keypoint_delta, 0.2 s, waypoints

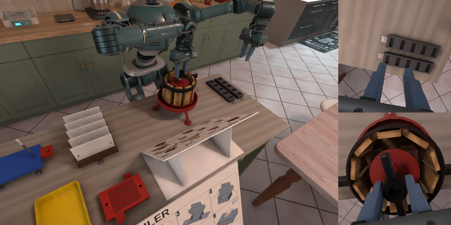R 79 437 691, 0 100 0, -80 0 -61, 33. L 404 387 797, -2 100 -1, -52 -1 85, 28. Base. Camera 677, 4 71 70, 100 -6 0

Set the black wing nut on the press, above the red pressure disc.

R499503502545499515461500482 L499500499502499502503500502 B500501500
